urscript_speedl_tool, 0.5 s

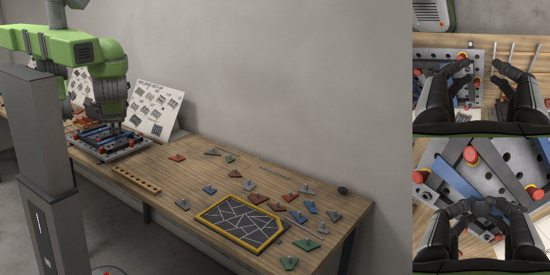R -481 773 1779, 0 100 0, -7 0 100, 14, tips 19 -15 145, 18 14 145, -18 14 145, -18 -15 145. L -767 718 1856, 0 100 -1, -74 0 67, 39, tips 18 27 146, 18 -28 146, -18 -27 146, -18 27 146. Base. Camera 873, 0 41 91, 100 0 0

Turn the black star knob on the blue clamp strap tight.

speedl(in_tool([0.000, 0.000, -0.002, 0.00, 0.00, 0.00]), a=5) # right
rq_move(213) # right
set_thumb([0.002, -0.039, 0.015]) # right
set_index([0.000, 0.050, 0.021]) # right
set_middle([0.000, 0.050, 0.021]) # right
set_ring([0.000, -0.052, 0.023]) # right
speedl(in_tool([0.000, 0.000, 0.000, 0.00, 0.00, 0.00]), a=5) # left
rq_move(178) # left
set_thumb([0.000, 0.000, 0.000]) # left
set_index([0.000, 0.000, 0.000]) # left
set_middle([0.000, 0.000, 0.000]) # left
set_ring([0.000, 0.000, 0.000]) # left
set_base([0.000, 0.000, 0.000])
